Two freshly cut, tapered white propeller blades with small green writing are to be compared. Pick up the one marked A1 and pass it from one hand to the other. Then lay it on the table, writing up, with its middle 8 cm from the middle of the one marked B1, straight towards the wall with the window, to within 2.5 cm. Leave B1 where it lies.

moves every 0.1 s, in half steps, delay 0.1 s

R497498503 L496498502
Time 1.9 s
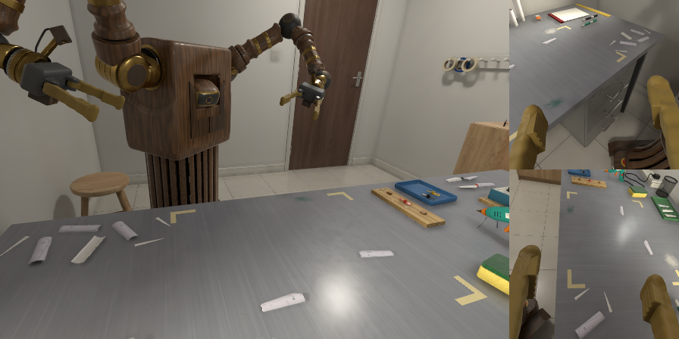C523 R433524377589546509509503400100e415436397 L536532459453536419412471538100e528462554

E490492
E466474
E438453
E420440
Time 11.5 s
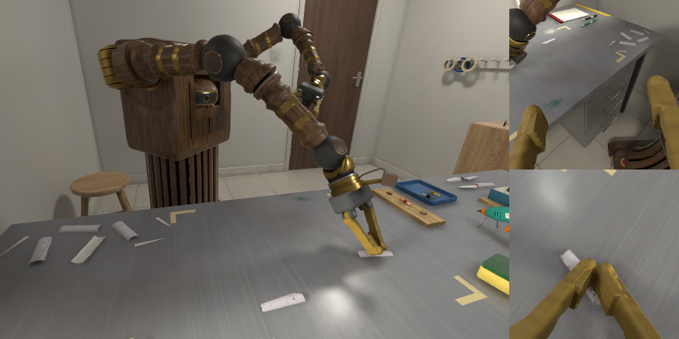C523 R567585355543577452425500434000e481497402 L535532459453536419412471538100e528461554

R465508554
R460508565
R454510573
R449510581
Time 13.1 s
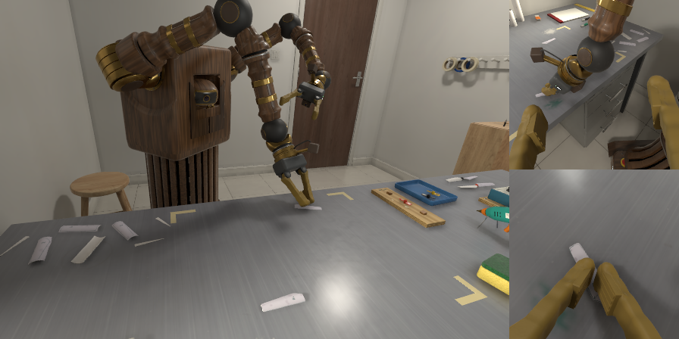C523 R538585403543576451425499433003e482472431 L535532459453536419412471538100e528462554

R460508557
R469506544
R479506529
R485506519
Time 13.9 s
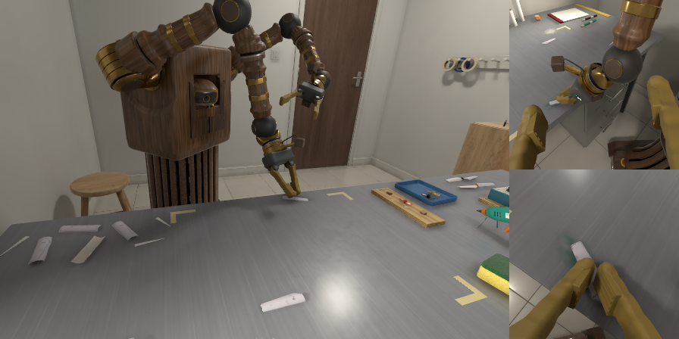C523 R533585412543576451425499433003e481471433 L535532459453536419412471538100e528461554

R493474500e493498445 L496500499
R492452490503496499500e481484420 L485504483501492496500
R488438478503492502507e469470423 L470510461501482491495
R481438464504482505500 L455520437503470485500
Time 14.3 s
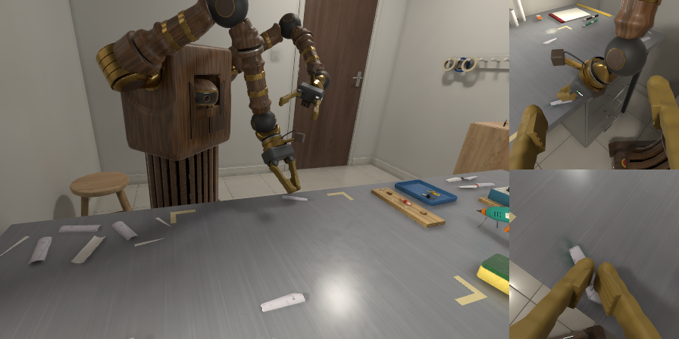C523 R532577410544577454427500431009e478466423 L533533455459538417409473532095e528461554

R475444450504470505512 L444528421506462480493
R472456444503466507500 L444536418514464478500
R471464443503464507500 L441544423523468479500
R469470441503464507508 L451548429536474478497e547584440
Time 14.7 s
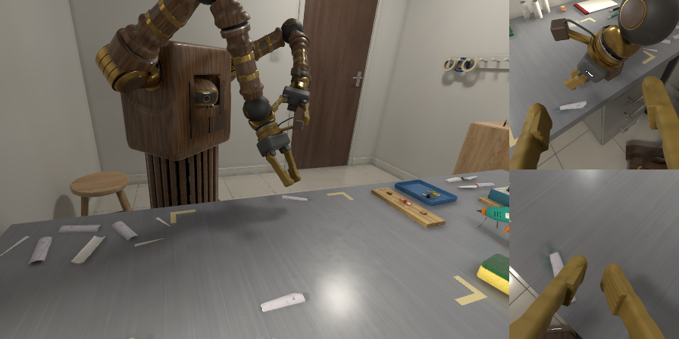C523 R528569401549580465443499418020e467458410 L524539441482550415402484512089e533470554

R468472439504462505500 L463554433549474477500e522536390
R466472432502460504509 L473560428560478475496e478458325
R462474427503460502500 L482568421566482476500e445430292
R462476427502458501508 L503578423568486480497e440464293
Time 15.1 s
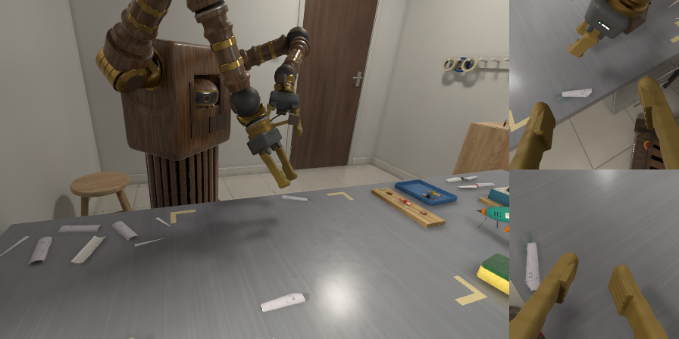C523 R523565389554581479464500407037e454454395 L522550428500577436400496495082e533470533

R463478428502458501500 L518588428571490487500e457536314
R464480431500460500504 L526596435570494498500e480604341
R468484436501464498500 L531602449567496511500
R473486446499470497500 L536602464561494516500
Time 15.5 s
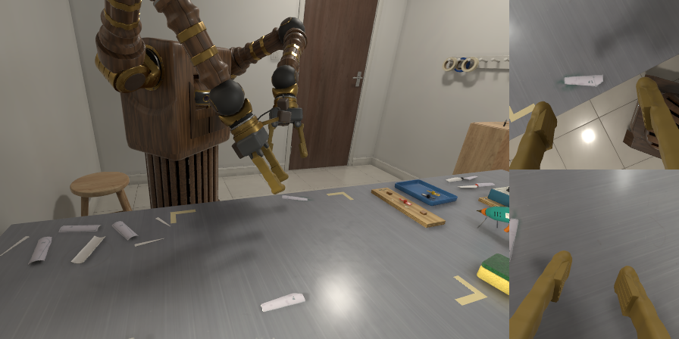C523 R517562378558581493487501401046e439454383 L528566416504596472400501490082e526477504

R478488457499476497500 L535596480552492515500
R482492469498482499500 L527588491546490511500
R488494482500490500500 L514572500531490504500
L501554506520494499500
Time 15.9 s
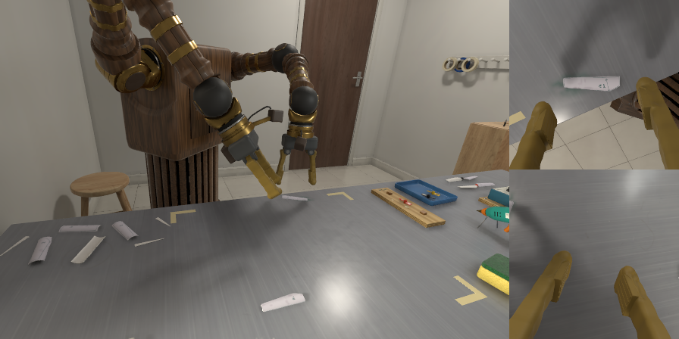C523 R515561372559581499497501400046e431456378 L533579413498600496401498485082e519498488

L497532508509496497500
hold
hold
hold
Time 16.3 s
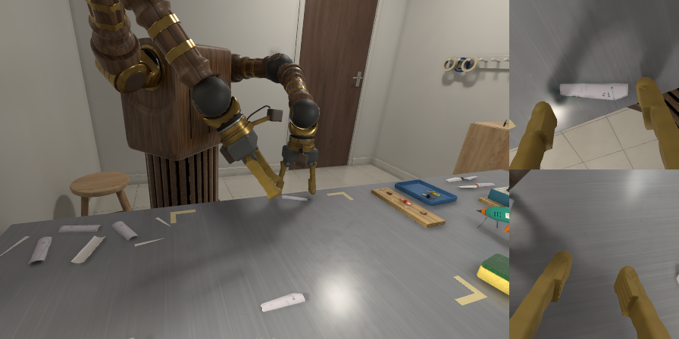C523 R515560372559581499497501400046e431456378 L533583414500600500401500484082e517502485

hold
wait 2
R496498499
hold
R494498498
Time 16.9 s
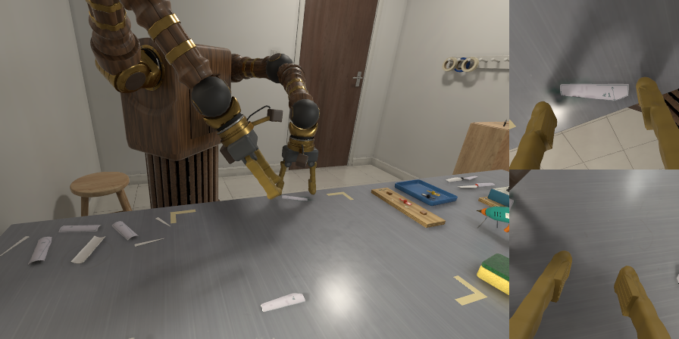C523 R515560372559581499497501400046e431456378 L533583414500600500401500484082e517502485

hold
hold
hold
L496498507500504500500
L494500506500518500500
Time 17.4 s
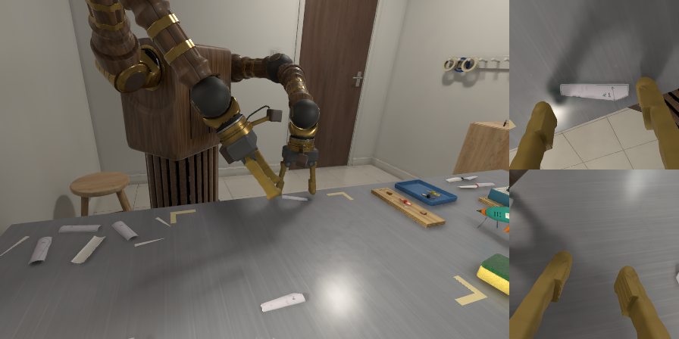C523 R515560372559581499497501400046e431456378 L533583414500600500401500484082e517502485

L493500503499532497500
L493502500499542497500
L493502500499540497500
L494504501500528500500
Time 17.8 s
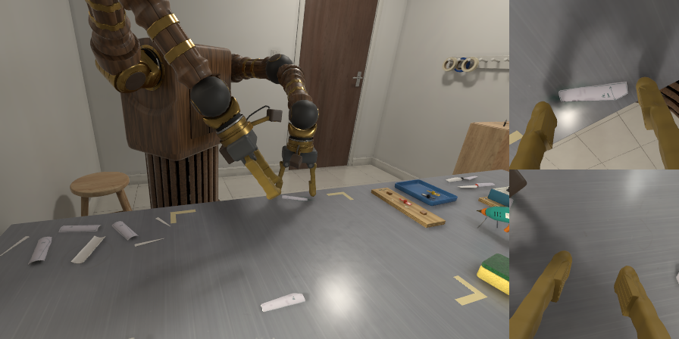C523 R515560372559581499497501400046e431456378 L533584413501600500400501505082e516503485

L497506505
L496508507
L496508507
L496506507
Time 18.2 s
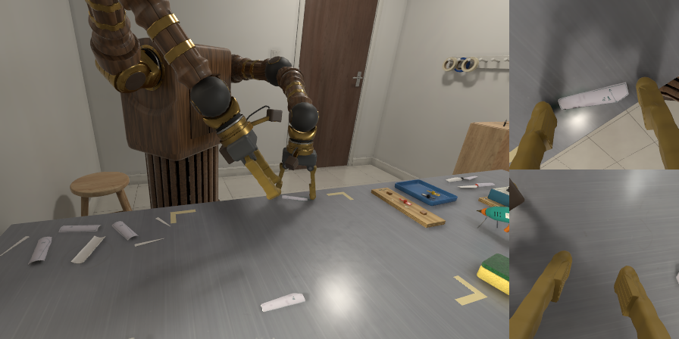C523 R515560372559581499497501400046e431456378 L533586413500600500401500511082e516504484

L496504507
L496504507
L496504507
L496504507
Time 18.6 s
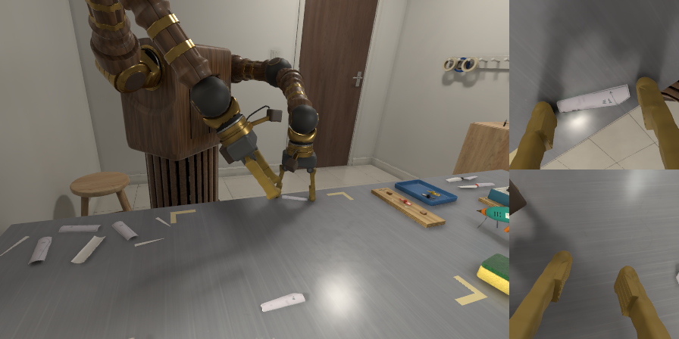C523 R515560372559581499497501400046e431456378 L533587413500600500401500511082e516505484

R498498503 L496496507
hold
hold
hold
hold
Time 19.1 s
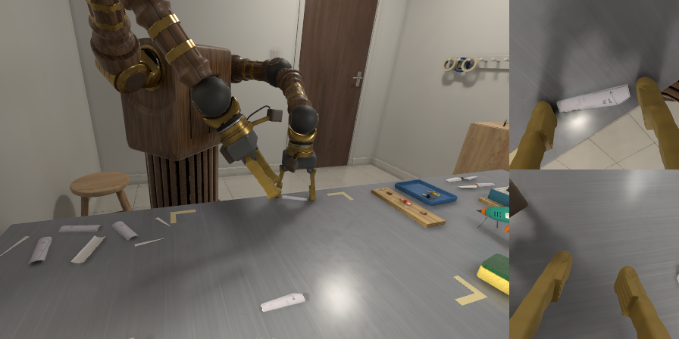C523 R515560372559581499497501400046e431456378 L533587413500600500401500511082e516505484

hold
L494500506
L494504506498500499486
hold
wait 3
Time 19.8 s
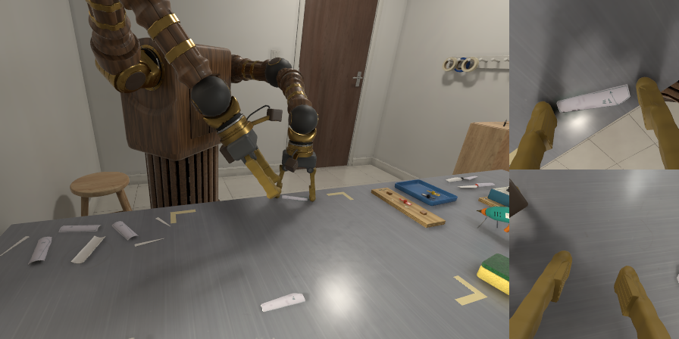C523 R515560372559581499497501400046e431456378 L533587413500600500401500510074e516505484

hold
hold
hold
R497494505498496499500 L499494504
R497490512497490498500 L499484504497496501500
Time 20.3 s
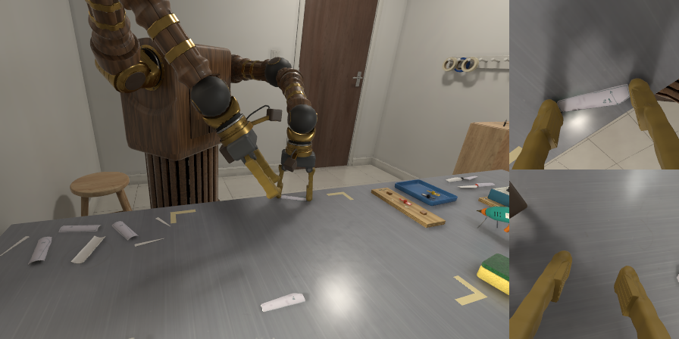C523 R515560373559581499498501400046e431456378 L533586413500600500401500510069e516505484

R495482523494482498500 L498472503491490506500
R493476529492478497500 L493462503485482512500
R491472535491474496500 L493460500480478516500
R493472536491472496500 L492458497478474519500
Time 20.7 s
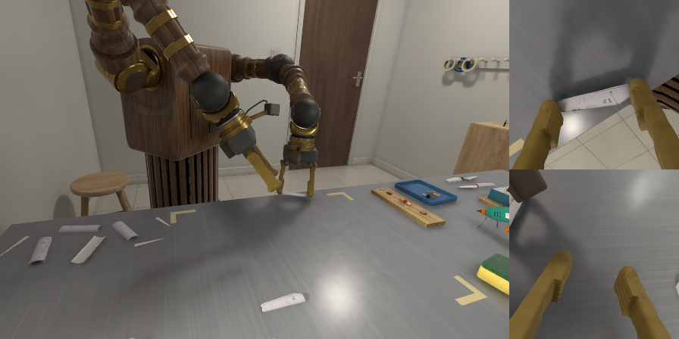C523 R514556378560580503511496401046e429454379 L533581412494599491400494501069e520501488

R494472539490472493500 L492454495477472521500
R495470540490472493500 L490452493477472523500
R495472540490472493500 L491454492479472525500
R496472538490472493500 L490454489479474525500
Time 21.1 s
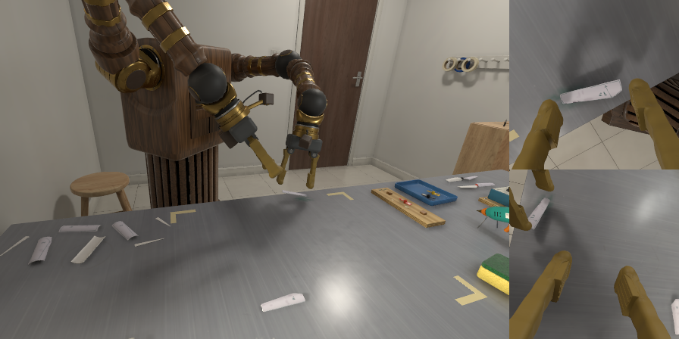C523 R514552384562578509527489404046e425452379 L531573411483596477403479486069e526498496

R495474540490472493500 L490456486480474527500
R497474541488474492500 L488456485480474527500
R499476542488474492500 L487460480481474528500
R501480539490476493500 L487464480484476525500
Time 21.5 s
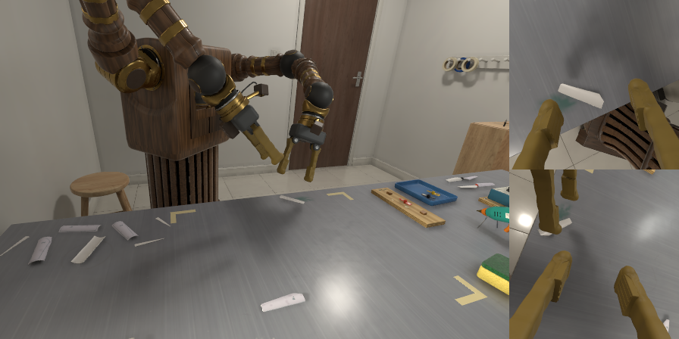C523 R514548391564576514541482411046e423451380 L530566407472588462411462475068e530498501

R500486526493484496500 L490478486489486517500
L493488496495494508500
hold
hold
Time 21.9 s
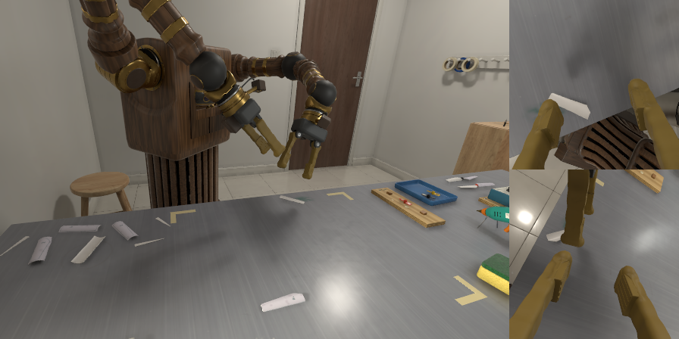C523 R514547393564575515545479413046e423450381 L530564406469585458415455472068e531499503

R496498502 L493504507508492498497
L488512511516482498492
L482522517528472497500
L480532520535462494495
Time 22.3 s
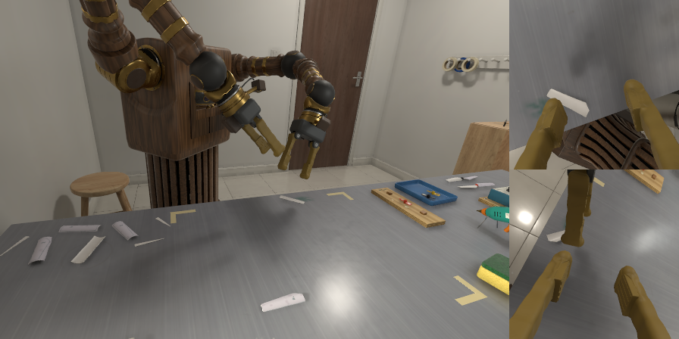C523 R514547394564575516545479413046e423450380 L528566407473589462417458462060e530497501

L481538521540456493500
L481542521542452491495
L485544519541448489500
L489544517539448485500
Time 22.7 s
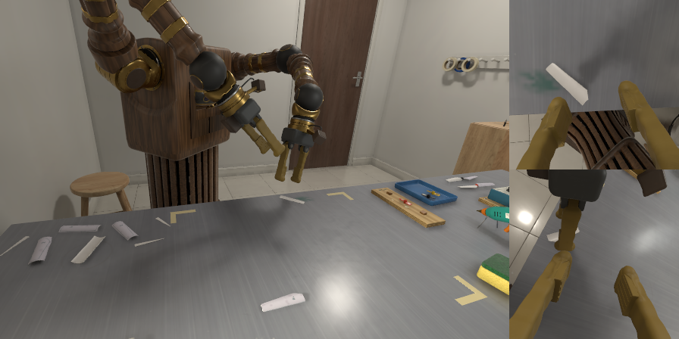C523 R514547394564575515545479413046e423450381 L526574410484597479431474433050e523493493

L491542513535450483500
L492538512530454484500
L493532510523464487500
L496526509517474489500e470562461
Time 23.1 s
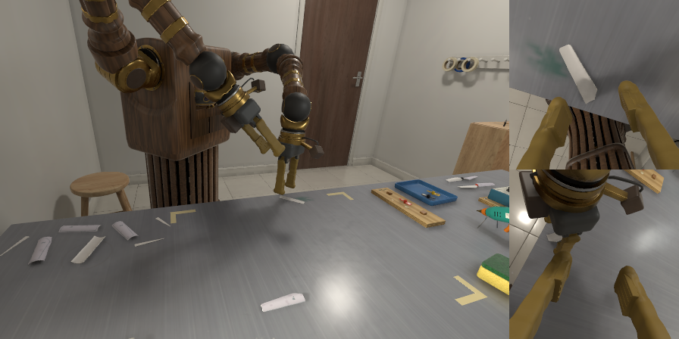C523 R514547394564575515545479413046e423450381 L525582411498600497453496412050e515495484

L498514506510486492500
hold
L497500505501498498500
R497498501
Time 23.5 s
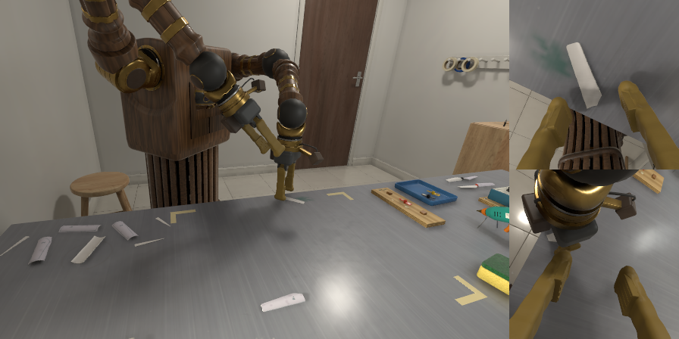C523 R514547394564575516545479413046e423450381 L525583411500600500457500410050e513498482

hold
L497498505500500500481
L497502505
L497504505
L497506505
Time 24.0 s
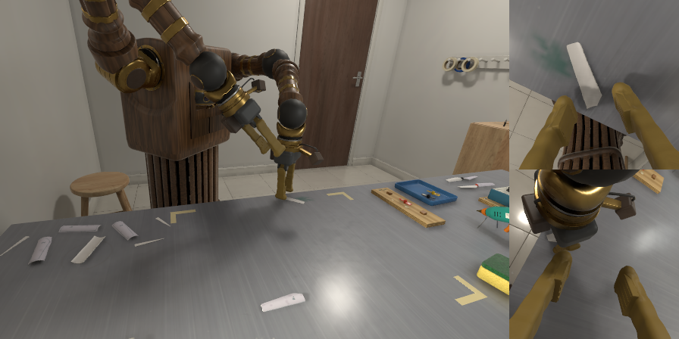C523 R514547394564575516545479413046e423450380 L525584411500600500457500410031e513499482

L497508505
L496508507
L496508507
L497506505e496542495
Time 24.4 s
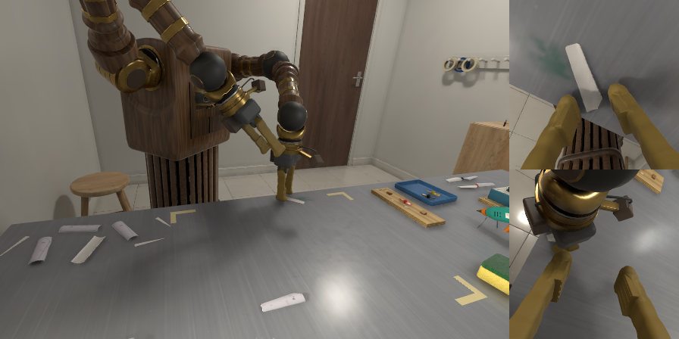C523 R514547394564575516545479413046e423450380 L525585411500600500457500410031e513500482

L497506505e497546493
L497504505e498544496
L497504505
R496498502 L497498505
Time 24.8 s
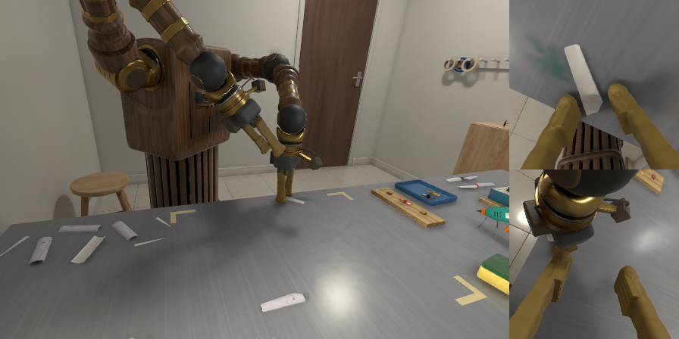C523 R514547394564575516545479413046e423450380 L525586411500600500457500410031e514502483

hold
hold
hold
R497498501
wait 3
L497500505498498499490
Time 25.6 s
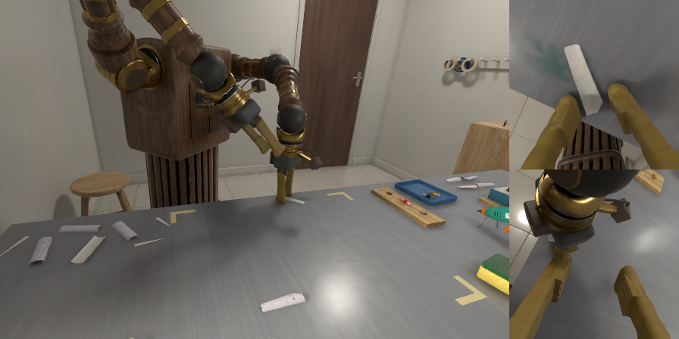C523 R514547394564575516545479413046e423450380 L525586411500600500457500410031e514502483

L497500505498498499490
L497500505500500500490
L495498504500500500479
hold
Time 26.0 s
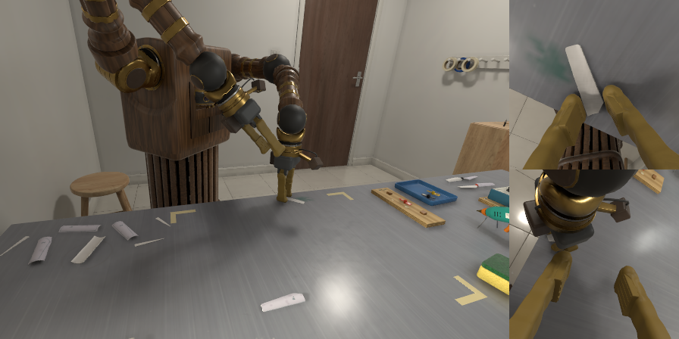C523 R514547394564575516545479413046e423450380 L526587412500600500457500410011e514502483

hold
hold
hold
hold
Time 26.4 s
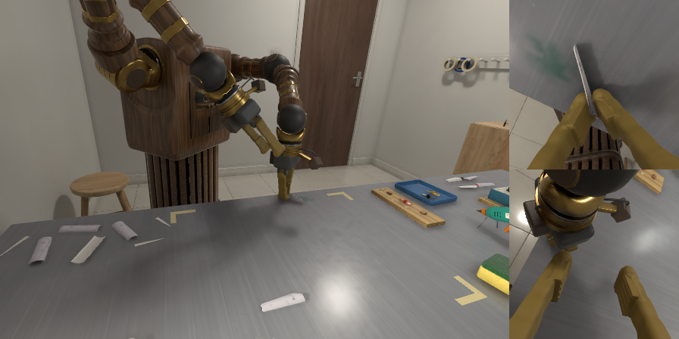C523 R514547394564575516545479413046e423450380 L525586411500600500457500410000e514502483

hold
R498496499494490501503 L497486505
R498496496489476502506 L495474504498502499500
R499494494481460504500 L496464502492506497500
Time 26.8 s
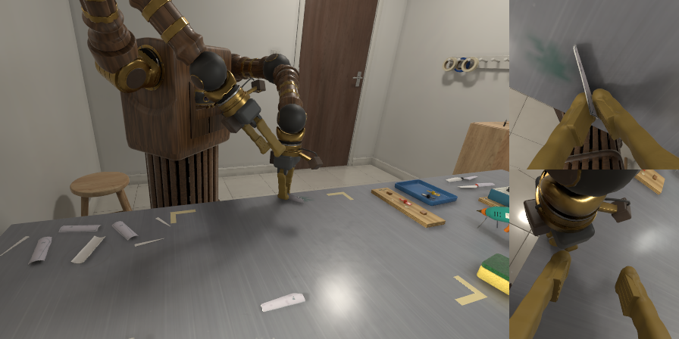C523 R514547393563576517550478416052e423450381 L525585411500600500457500410000e515501483

R497492493475448505503 L496466499485512497500
R498492492471440505500 L495468497478518497500
R499490490472434503504 L494470494473520497500
R499490490473432501500 L493470493472522496500
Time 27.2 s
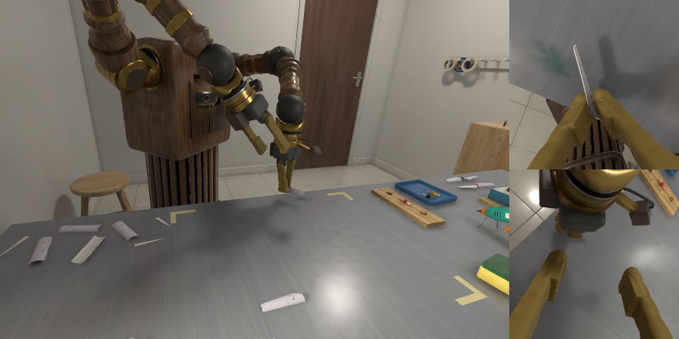C523 R515546392554581524575468442059e425450381 L525580411501599489449491414000e519495488

R499490487476430501504 L491472492471522493500
R499492490477430499500 L491474492471522493500e521492526
R500492488479430498503 L489474491471522493500
R499492490481428497500 L488474490472522491500
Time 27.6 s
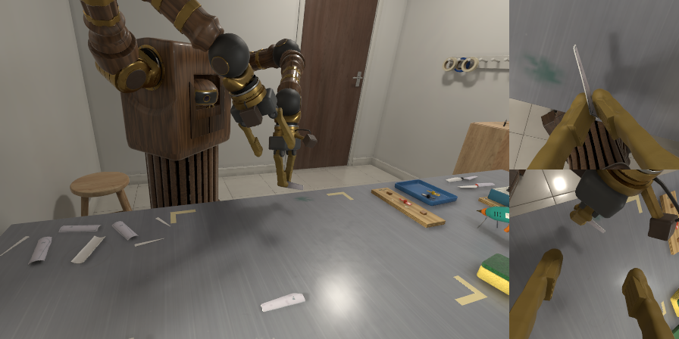C523 R515544390542585533591462482066e426454377 L524576409502596472438479424000e522489494

R500492488483428496504 L486474488471520490500
R500492488486428493500 L484476487472520489500
R499494487488428492504e549562472 L483478486472520489500
R498494489492428490500 L479480484472520489500
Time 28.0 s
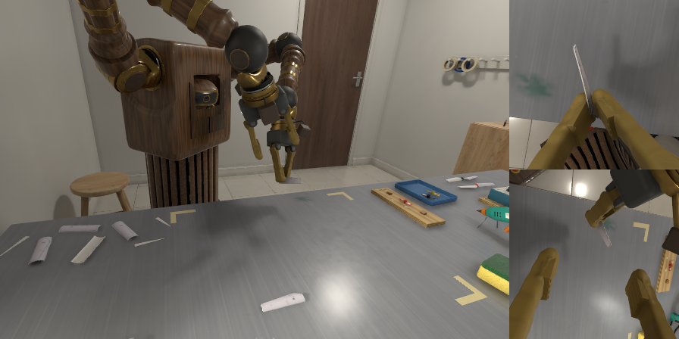C523 R516543388528587540588460526074e429461373 L522572406503590456428472437000e524484497

R499496487492428490500 L478482486473520487500
R500496488496426488500 L477486485471520486500
R502498489497426486500 L474490488472518484500e501506496
R501500491502426487500 L473496487474518485500e505518496
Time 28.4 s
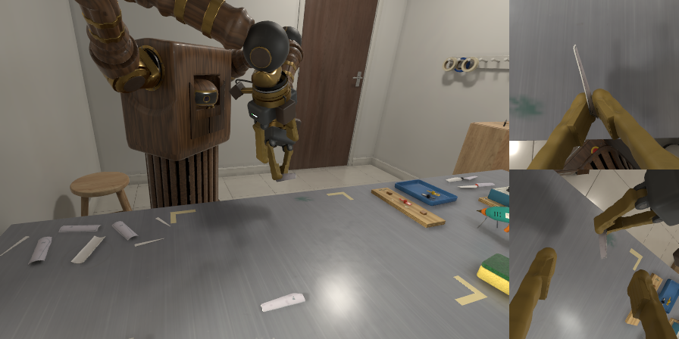C523 R517543385513587548562455565074e434468370 L519569402505579439418469452000e522479498

R501502491503428485503 L474496485472518484500e527548510
R500506493505428484500 L478498483472518484500
R500508493507430483500 L479498484470516483500
R499510494508434484500 L480498482473514482500
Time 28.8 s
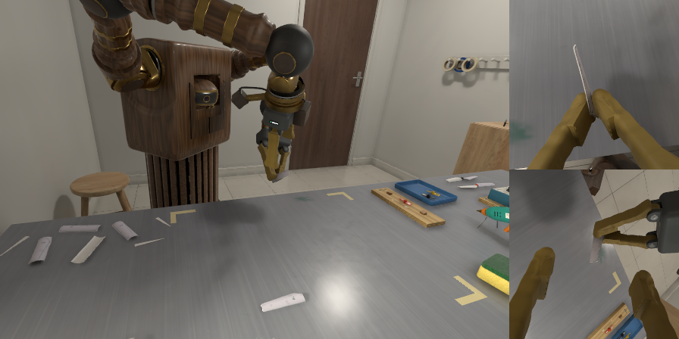C523 R517544384501585553530450581077e441475370 L517568399505570428412469464000e528489502

R498508496510440485500 L481498485475512484500
R497508501508450488500 L484498487478510486500
R496506502507464490500 L487500491483508489500
R495502504504478493500
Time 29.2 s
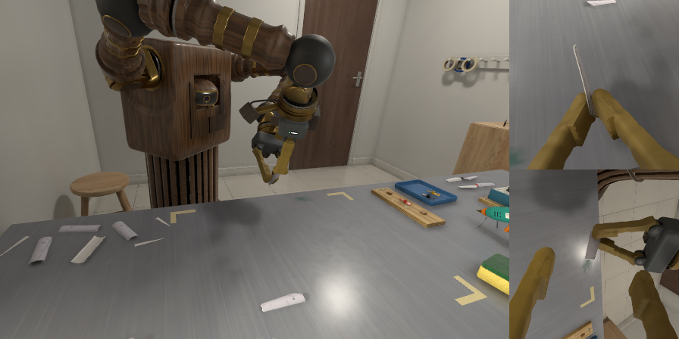C523 R518546383490582556498444583077e448481371 L514568396506558419407474475000e532501505

R493500503
hold
hold
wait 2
L496500502501500498500
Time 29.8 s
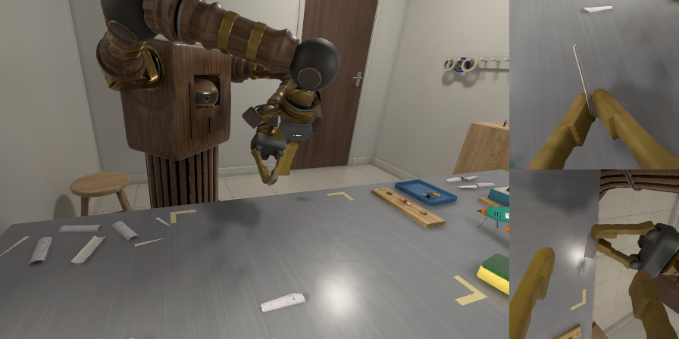C523 R518546383489582556495443582077e449481371 L514568396506558418407474475000e533502506

R496498502
hold
L495500504
hold
hold
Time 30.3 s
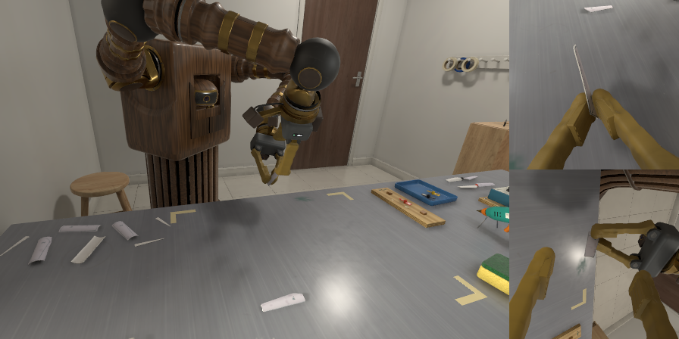C523 R518546383489582556495443582077e449481371 L514568396506558419407475475000e533502505

hold
R493526514500500500469
R489550528
R485572541
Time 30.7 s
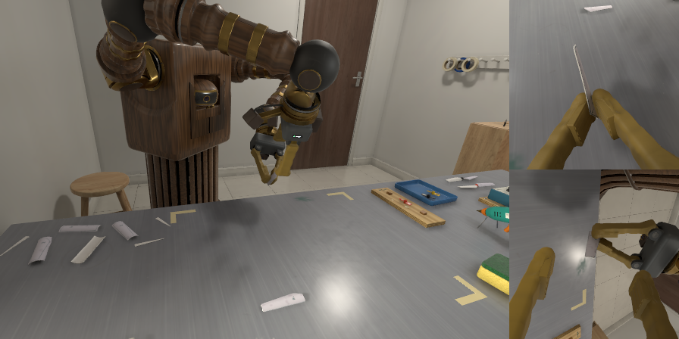C523 R518549385489582556495443582067e449482371 L514568396506558419407474475000e533502505

R486572546500502500500
R489560543e528542504
R489546536500502500492
R492528523
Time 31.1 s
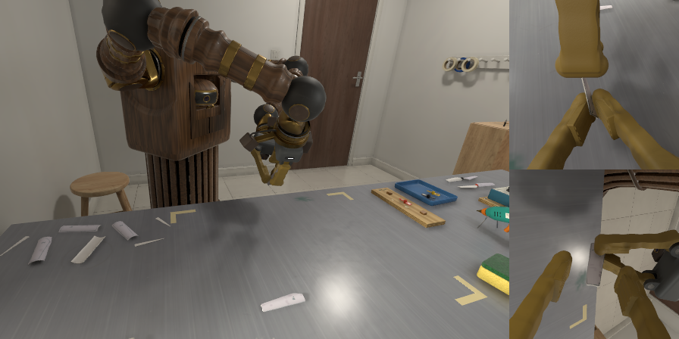C523 R516560392489582557496443582038e449486370 L514568396506558419407474475000e533502505

R493516514
hold
hold
hold
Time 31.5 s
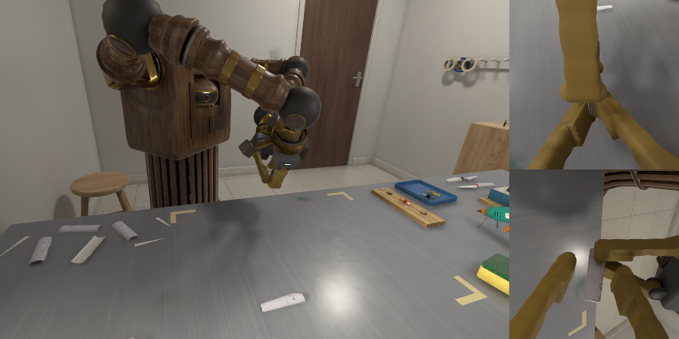C523 R516563394489582557496443582038e449486370 L514568396506558419407474475000e533502505

R494498501498500499475
hold
hold
hold
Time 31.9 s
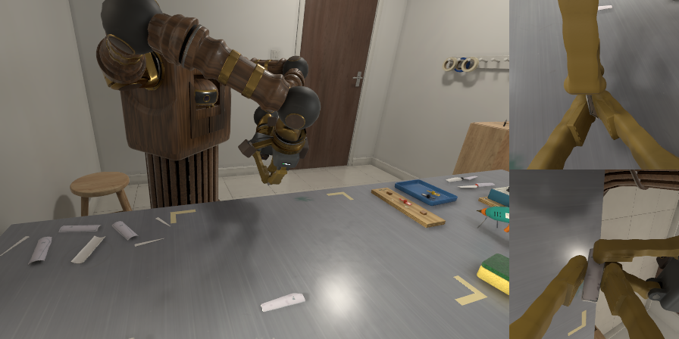C523 R516563394490582556495443582015e449486369 L514568396506558419407475475000e533502505

hold
R496498499500500500497
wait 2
L498500503500500500540
L498500503500500500540
L496500502500500500540
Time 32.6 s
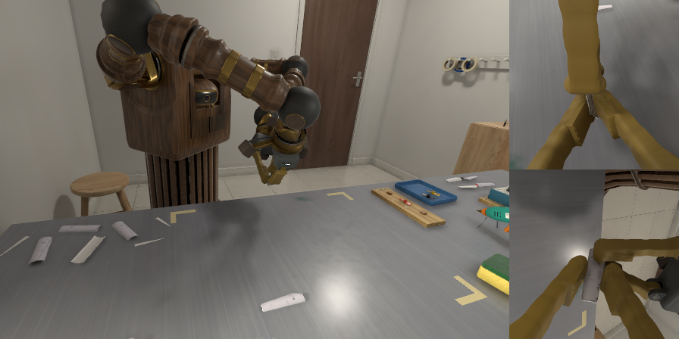C523 R516563393490582556495443582015e449486369 L514568396506558419407475475028e533502505

R496498502 L496498502500500500537
hold
hold
L496500502
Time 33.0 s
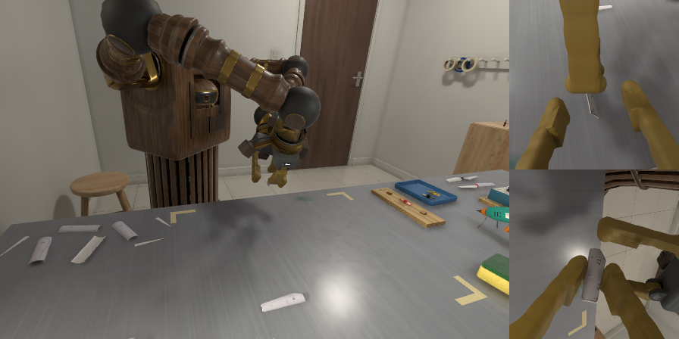C523 R516563393490582556495443582015e449486369 L514568396506558419407474475055e533502505

hold
L497500505
L495492516
R496500499 L495480530
R494502487 L494464553
R490506472498498499500 L493452569
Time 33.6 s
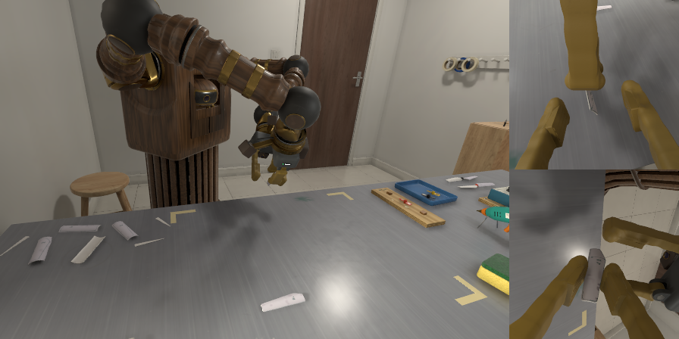C523 R516563393489582556495443582015e449487369 L513565400506558419407474475055e534500509

R489508459494492494500 L491444583
R486508452487484487500 L490442584500500500500
R486506448482476481500 L490446577
R486504445477470477500 L492456564
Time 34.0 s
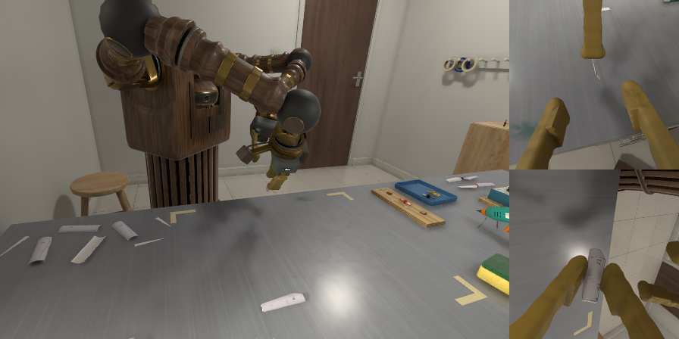C523 R514565385490585551486448584015e447487368 L513556414506557418407475475055e538492521

R484504444477466477500 L493472541
R482504443474466478500
R483504441474464481500
R483504441474464481500
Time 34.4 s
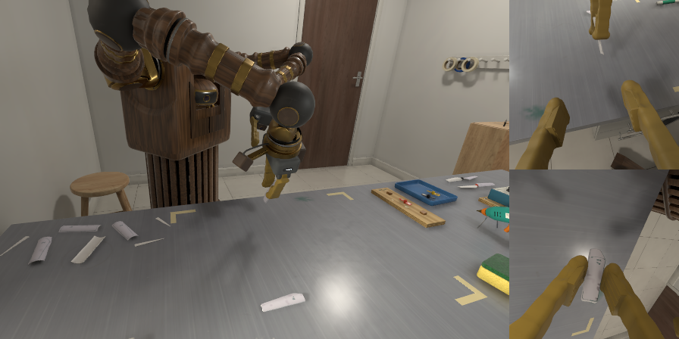C523 R513566376493592539465461585015e443484367 L512552419506558418407474475055e539489526

R485504442473464482500e509512501
R482504443473464482500e506512499
R482504443474462485500e507512500
R482502443473462487500e507510500
